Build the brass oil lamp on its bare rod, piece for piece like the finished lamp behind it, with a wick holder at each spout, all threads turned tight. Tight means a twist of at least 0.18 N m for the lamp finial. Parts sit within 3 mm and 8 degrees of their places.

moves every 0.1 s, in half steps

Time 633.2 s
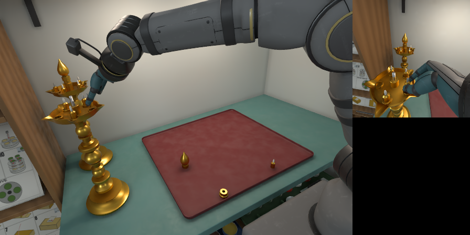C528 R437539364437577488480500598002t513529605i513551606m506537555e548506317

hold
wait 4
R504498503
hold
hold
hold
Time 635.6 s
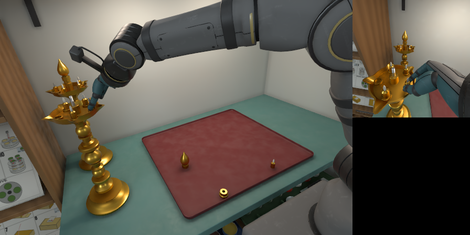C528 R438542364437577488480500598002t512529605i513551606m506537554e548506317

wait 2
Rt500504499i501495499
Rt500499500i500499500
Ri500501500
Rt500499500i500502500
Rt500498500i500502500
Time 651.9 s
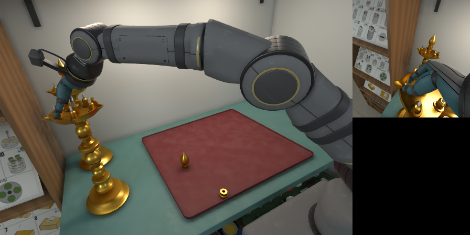C528 R419542357449582474455500589004t513527605i513550606m505537554e530520322

Rt500499500i500501500
Rt500499500i500502500
Rt500498500i500503500
Rt500495500i499506500m500500501
Rt500491499i500510499m500500502
Rt500490499i500511499m500499506
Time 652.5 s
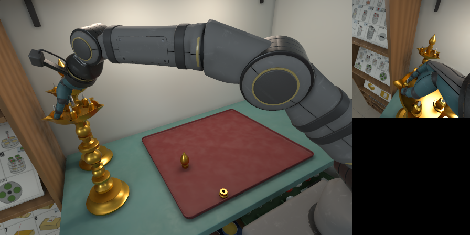C528 R419542357449582474455500589014t513521605i513558605m505537556e530520322

hold
Rt500493500i500504500m500500505
hold
Rt500494500
Rm500500501
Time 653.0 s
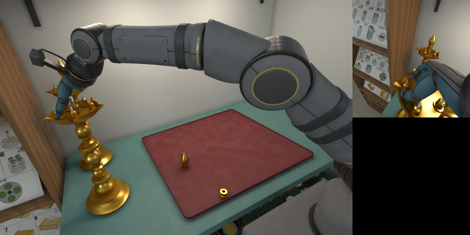C528 R419542357449582474455500589022t512516604i513564605m505537562e530520322

R503494501
R512474505t501495501
R522448506t501495501
R530418497500498500500t501497501
R532398480498494501500t500502500
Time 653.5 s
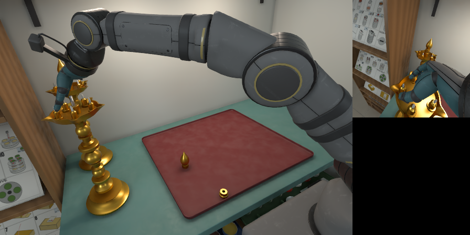C528 R422534357449582474454500589027t513511605i513564605m505536562e531519322

R524392448498484501500t500504500
R515394423498476501500
R519408426498472501500
R532422450497470499500
R558442502496468500500
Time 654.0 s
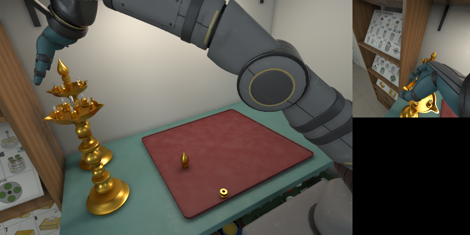C528 R426516345454582465441501581023t513515605i513564605m505536562e529521323

R581462547496466500500
R596478584494462501500
R606488601496460502500
R607494612496458502500
R609498616496456502500
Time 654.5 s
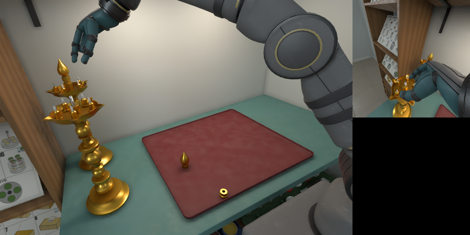C528 R444512360463580453423502564023t513515605i513564605m505536562e542512331

R613504614496456500500
R617516609494456501500
R622532597494456501500
R624550585494456501500
R623572565496456500500
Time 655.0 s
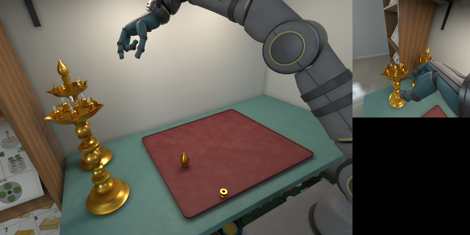C528 R467517379478578442408503539023t513515605i513564605m505536562e549515345

R619590546496458500500
R609606524496458500500
R600618504496460500500
R591626487496460500500
R584630474496462500500
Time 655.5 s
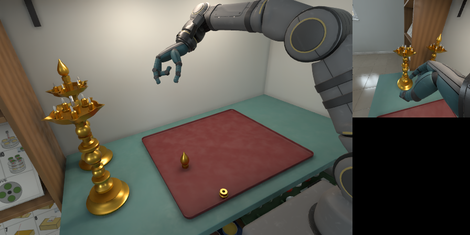C528 R487539382494576436401503513023t513515605i513564605m505536562e560512346

R578632468495464498500e518488492
R576634465495466498500
R576634463495466498500
R575634461494468501500
R575634461494468501500
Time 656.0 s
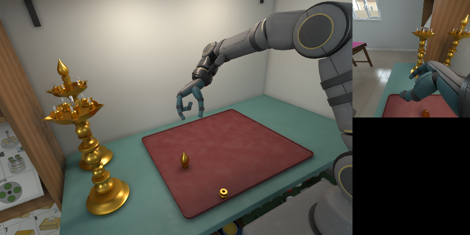C528 R501562375507574433400503493023t513515605i513564605m505536562e563510346

R573634462494470501500
R569636464496470500500
R565636464496472500500
R555634467496474500500
R544630471496478500500
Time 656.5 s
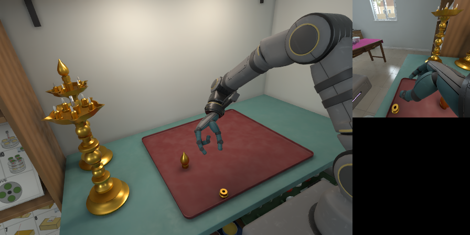C528 R514588368519572433403502474023t513515605i513564605m505536562e563514352

R529628475496480502500
R521624479496484502500
R513610482
R508590486
R506558490
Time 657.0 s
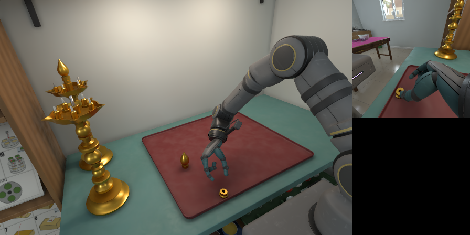C528 R518612364525570433407500464023t513515605i513564605m505536562e561524361

hold
hold
hold
hold
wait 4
R503516489t500502500i500499500
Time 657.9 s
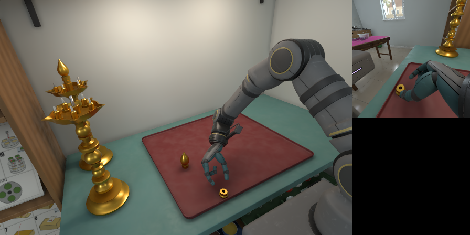C528 R519615363525571434407500464023t513515605i513564605m505536562e560526362

R506532478t500506499i500494499m500500499
R510542469t500501500i500499500m500500501
R510542469t500505499i500495499m500500499
R509530479t500498500i500501500m500500501
hold
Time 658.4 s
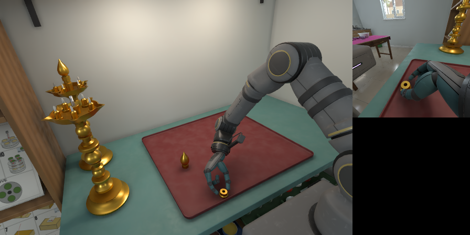C528 R520621358525570434407500464016t513519604i513560605m505536562e560528363

R503506496i500502501
Rt500499500
hold
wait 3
Rt500505500i500494500
hold
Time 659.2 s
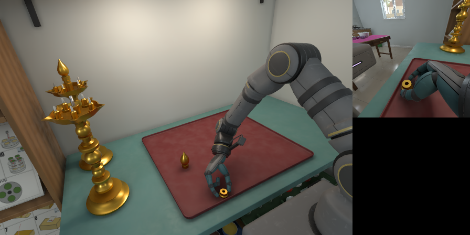C528 R520622358525571434407500464018t513517604i513561606m505536563e560528364

Ri500494500
Rt500504500i500494500
Ri500494500
Rt500504500i500494500
Rt500501500i500497499
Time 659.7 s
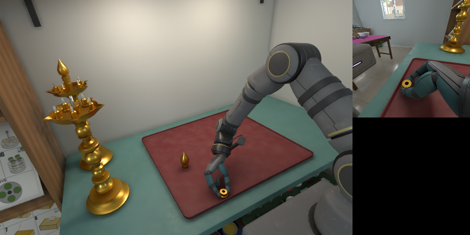C528 R520622358525571434407500464010t513522605i513553606m505536563e560528364

Rt500505499i501493498m500500498
R498486501t500507498i501493497m500500497e494490489
R496460502t500509498i501492498
R483428507500506500500m500500497
R467400514500514500500t501508498m500500497
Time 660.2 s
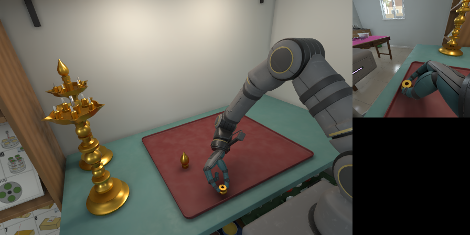C528 R519618358525571434406500465009t512523604i513552606m505537560e560525361

R445384521500526500500
R428378526500536500500m500500497
R416376530500544500500
R411376533498548501500
R408376532498548501500m500501498
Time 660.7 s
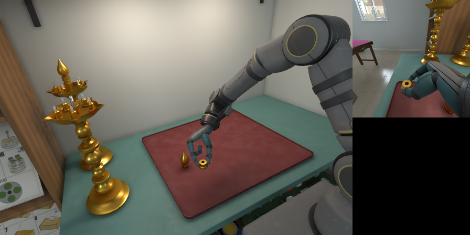C528 R504593364508571430401501490009t513523604i513552606m505537556e562515352

R410376531498548501500
R410376531500548500500
R410376531501548502500
R408376532501548502500
R407376531499548503500
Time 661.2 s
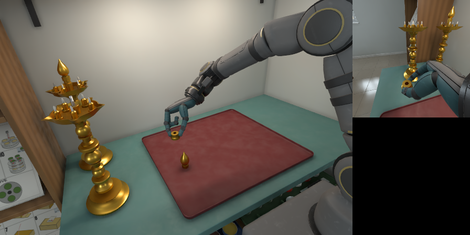C528 R486570370486571431402501521009t513523604i513552606m505538554e563509342

R408376532499546503500
R409376530499546503500
R405378527500546500500
R400382521500546500500
R390388512501546502500
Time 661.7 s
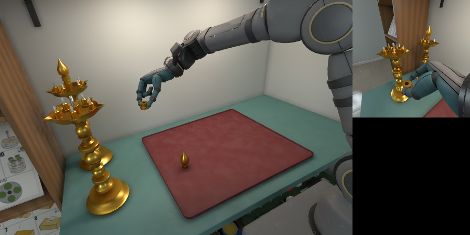C528 R467546376466571438413501549009t513523604i513552606m505538554e561507337

R382398501501546502500
R375410489501544502500
R370424476501542502500
R376438470501534502500
R391456469501524502500
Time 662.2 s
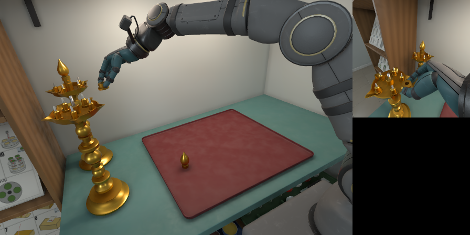C528 R442530373451571450429501570009t513523604i513552606m505538554e551509335

R418472476
R451486486501506502500
hold
hold
hold
hold
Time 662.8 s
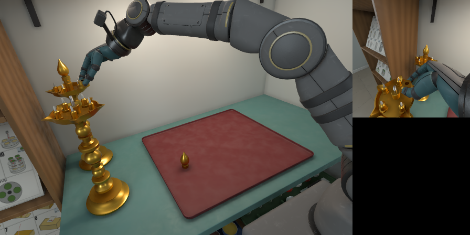C528 R434528371449571452432500573009t513523604i513552606m505538554e543514336

hold
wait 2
R486498483
R470500466
R461506458
R463512461
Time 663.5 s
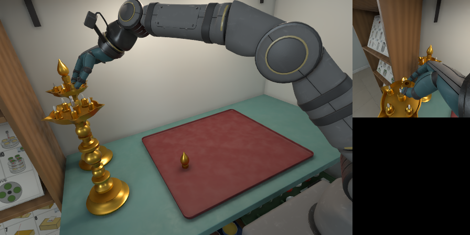C528 R429529366449571452432500573009t513523604i513552606m505538554e541515335

R474512473
hold
hold
hold
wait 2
R503502501
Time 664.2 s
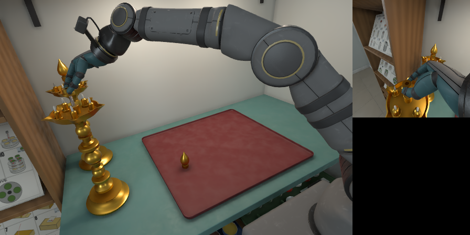C528 R427530363449571452432500573009t513523604i513552606m505538554e538516334

R503504501
R504506503
R502506504
R502506504
R501508502
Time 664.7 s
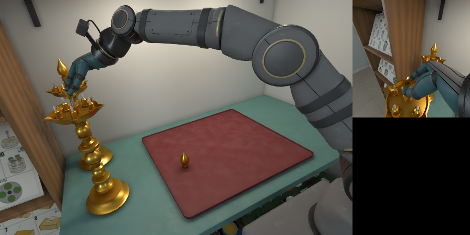C528 R427531364449571452432500573009t513523604i513552606m505538554e539516334

R503510501
R503512501
R503512501
R503514501
R503514501
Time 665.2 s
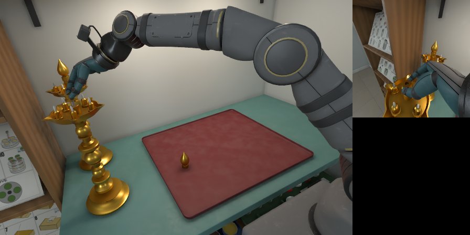C528 R427534363449571452432500573009t513523604i513552606m505538554e539515334

R503514501
hold
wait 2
R501500502
hold
hold
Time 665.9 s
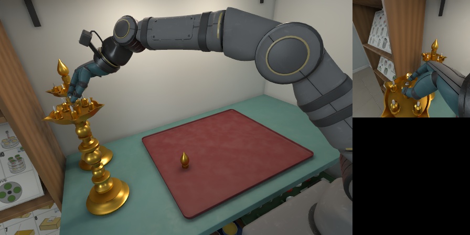C528 R427536364449571452432500573009t513523604i513552606m505538554e540515334

R503506501
R503514501
R503514501
hold
hold
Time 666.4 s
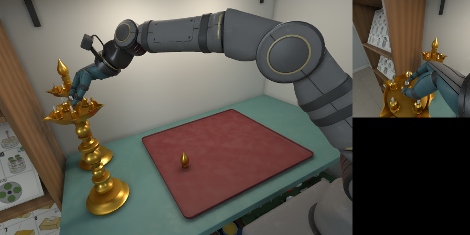C528 R427538363449571452432500573009t513523604i513552606m505538554e540515334

hold
Rt501505499i501494498
Rt500502500i500498500
R501500502t500499500i500501500
Rt500499500i500501500
Rt500498500i500502500
Rt500498500i500503500
Rt500494500i500507500m500500501
Rt500489500i500513499m500499504
Rt500487500i500514499m500500504
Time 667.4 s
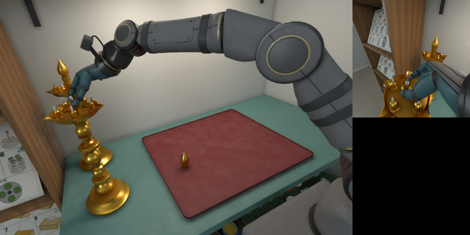C528 R427538364449571452432500573020t513516605i513561606m505537556e540515334

Rt500492500i500509500m500500505
Rt500497500i500504500m500500504
Rm500499504
hold
hold
R504494503
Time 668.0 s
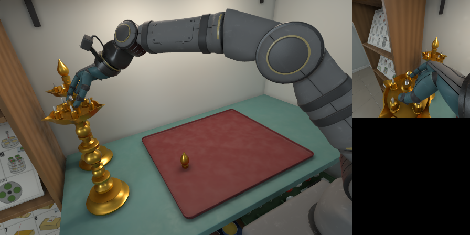C528 R427538364449571452432500573032t513508605i513570605m505536562e540515334

R514478513
R528458526
R549448548
R569452567498498501500
R586480585
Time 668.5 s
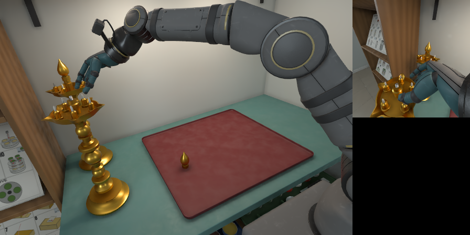C528 R434531370449571452432500573032t513508605i513570605m505536562e543514335

R598512595496496502500
R603540601496494502500
R605556600497494504500
R606570592497494504500
R605582584499494503500
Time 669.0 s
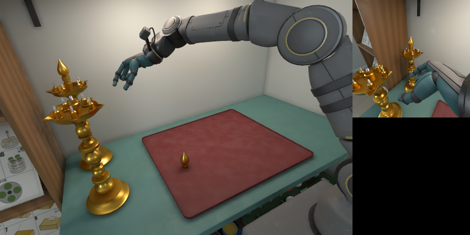C528 R453539388449569449429500571032t513508605i513570605m505536562e553511341

R602594569496492502500e539498524
R599606555496492502500
R595616539496492502500
R592624529496492502500
R587628521498490501500
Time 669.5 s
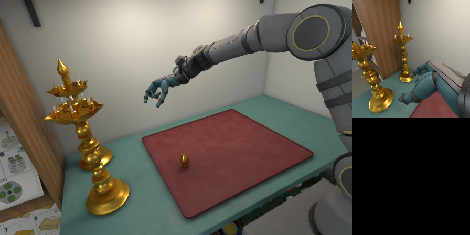C528 R472561398450567445426500567032t513508605i513570605m505536562e560511346

R584630515498490501500
R583630514496490502500
R585632513496490502500
R585632513496488502500
R582632512497488504500
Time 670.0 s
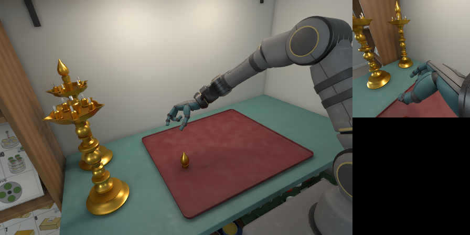C528 R486583400453566441422500562032t513508605i513570605m505536562e565516355

R569632505497488504500
R555628500
R533610489498494501500
R515588485
R501556486
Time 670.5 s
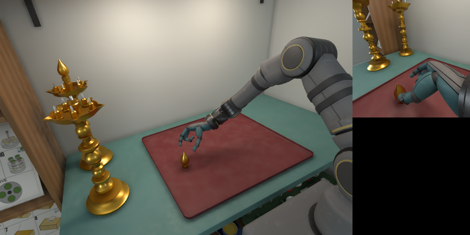C528 R496608399455564437418500558032t513508605i513570605m505536562e568527365

hold
hold
hold
hold
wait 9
R493516488500498500500t500502500i500498500
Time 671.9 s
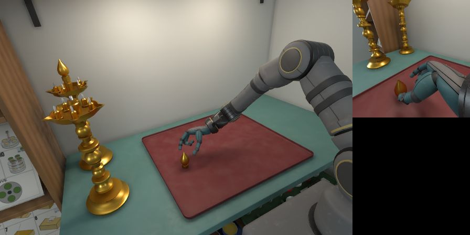C528 R496610398456564437418500558032t513509605i513570605m505536562e568528366

R486530478t500507500i500494500m500500498
R481540469t500502500i500498500m500501500
R482538471
R488528479m500500501
Ri500501500
